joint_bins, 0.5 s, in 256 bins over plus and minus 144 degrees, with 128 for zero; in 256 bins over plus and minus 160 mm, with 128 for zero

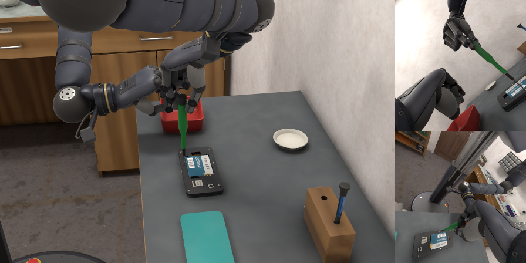R joints 72 27 -98 80 115 -81 -113, 429 -93 1025, -2 5 -100, -93 37 3, 1, tips 15 37 124, 16 61 125, 7 45 63, -10 43 56, -22 42 51. L joints 13 10 -85 77 -82 -93 103, 419 21 961, 83 26 -49, -51 2 -86, 0, tips 21 -44 81, 17 -48 124, 6 -44 74, -10 -40 66, -23 -38 60. Torso joints 920. Base. Camera 509 -868 1489, -6 83 -56, 100 7 -1

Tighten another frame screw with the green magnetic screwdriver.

128 128 128 128 128 128 128 0 128 128 128 128 128 128 128 128 128 128 128 128 128 128 128 128 128 128 128 128 128 128 0 128 128 128 128 128 128 128 128 128 128 128 128 128 128 128 128 128 128 128
